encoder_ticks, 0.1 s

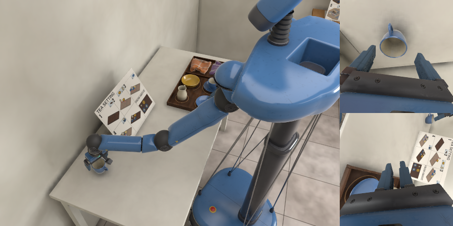R joints 12 -23 137 50 -95 26, 347 -97 175, 33 71 -62, 26 56 79, 19. L joints 43 40 57 11 -87 -46, 563 607 98, 26 -2 -97, 6 100 0, 94. Torso joints 701. Base. Camera -291 959 1306, 47 -51 -72, -75 -66 -2
2184,1785,3609,2622,965,2349,19,2536,2501,2702,2171,1060,1525,94,701,0,0,2048

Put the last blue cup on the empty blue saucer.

2185,1785,3609,2622,965,2349,19,2529,2499,2683,2170,1081,1528,94,701,0,0,2048
